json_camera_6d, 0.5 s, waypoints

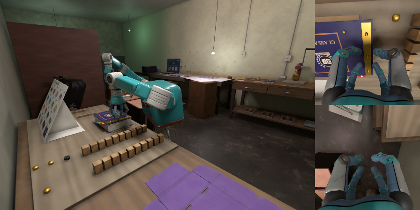R -432 -210 1373, 2 95 31, -99 -2 13, 28, tips 0 -21 123, 21 0 123, 0 21 124, -21 0 123. L -221 62 874, 3 95 31, 99 1 -12, 39, tips 0 26 123, 26 0 123, 0 -26 123, -26 0 123. Base. Camera 410, -1 -95 -30
{"right": {"position": [-0.432, -0.210, 1.373], "rotation": [-0.128, 0.306, -0.943, -0.992, -0.022, 0.128], "gripper": 0.028, "thumb": [0.000, -0.021, 0.123], "index": [0.021, 0.000, 0.123], "middle": [0.000, 0.021, 0.124], "ring": [-0.021, 0.000, 0.123]}, "left": {"position": [-0.221, 0.062, 0.874], "rotation": [0.115, -0.310, 0.944, 0.993, 0.009, -0.118], "gripper": 0.039, "thumb": [0.000, 0.026, 0.123], "index": [0.026, 0.000, 0.123], "middle": [0.000, -0.026, 0.123], "ring": [-0.026, 0.000, 0.123]}, "base": [0.000, 0.000, 0.000]}

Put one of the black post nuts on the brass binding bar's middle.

{"right": {"position": [-0.433, -0.210, 1.373], "rotation": [-0.128, 0.306, -0.943, -0.992, -0.022, 0.128], "gripper": 0.028, "thumb": [0.000, -0.020, 0.123], "index": [0.021, 0.000, 0.123], "middle": [0.000, 0.021, 0.123], "ring": [-0.021, 0.000, 0.123]}, "left": {"position": [-0.261, 0.034, 0.897], "rotation": [-0.281, -0.296, 0.913, 0.959, -0.110, 0.260], "gripper": 0.016, "thumb": [0.000, 0.014, 0.119], "index": [0.010, 0.000, 0.117], "middle": [0.000, -0.010, 0.117], "ring": [-0.009, 0.000, 0.117]}, "base": [0.000, 0.000, 0.001]}
